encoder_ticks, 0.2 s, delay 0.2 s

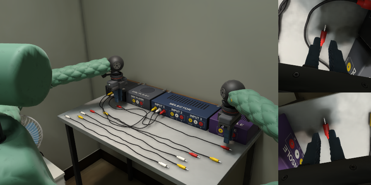R joints 92 30 -90 92 -89 91 -37, 833 -59 830, 0 -1 -100, -99 -16 0, 17. L joints 76 72 -70 98 87 -97 123, 740 572 830, -1 0 -100, 99 14 -1, 17. Torso joints 475. Base. Camera 17 -521 1431, 57 72 -40, 77 -64 -5
3094,2393,1021,3097,1038,3079,1627,17,2915,2868,1248,3165,3033,945,3447,17,475,0,0,2048

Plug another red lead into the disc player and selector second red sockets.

3071,2394,1012,3107,1018,3056,1647,17,2886,2872,1243,3178,3018,982,3466,17,475,0,0,2048
